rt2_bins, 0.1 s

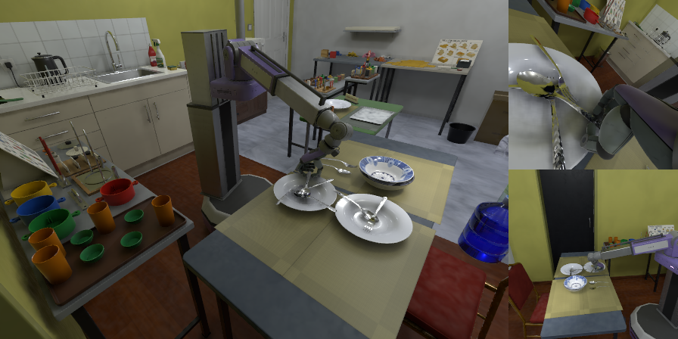R 567 -380 20, 6 -7 -100, -98 -17 -5, 5, tips 18 30 104, 18 65 105, 7 36 86, -9 31 78, -19 32 70. Base. Camera 777 -1251 609, -40 75 -53, 89 46 -3

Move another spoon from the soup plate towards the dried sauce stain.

0 128 128 128 128 128 128 243 128 129 128 128 127 128 128 128 128 128 128 128 128 128 128 128 128 128
